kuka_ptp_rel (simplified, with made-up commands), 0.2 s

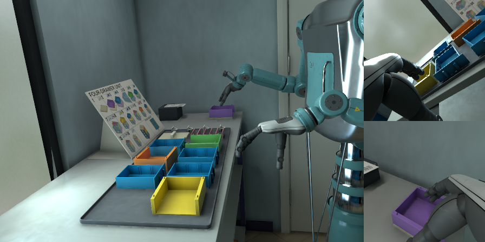R joints -8 33 23 118 -1 -81 100, 404 -556 895, 56 -6 -83, -9 -100 1, 96, tips 15 -13 123, 21 103 125, 4 102 125. L joints -22 20 -5 141 -7 -51 24, 388 243 883, 42 0 -91, -91 0 -42, 96, tips 15 12 123, 21 -106 124, 4 -106 125. Torso joints 316. Base. Camera 550 993 1184, 5 -97 -23, -100 -2 -9

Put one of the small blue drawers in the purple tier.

R: PTP_REL {A1 0.79, A2 0.10, A3 -4.42, A4 5.07, A5 0.46, A6 -4.35, A7 -2.38}
R: GRIP(80.4)
R: SET_thumb({thumb_x 0.0, thumb_y 7.8, thumb_z 0.5})
R: SET_index({index_x -0.1, index_y -5.4, index_z -0.1})
R: SET_middle({middle_x 0.0, middle_y -7.7, middle_z -0.3})
L: PTP_REL {A1 -0.01, A2 -0.02, A3 -0.01, A4 0.05, A5 -0.03, A6 -0.03, A7 -0.01}
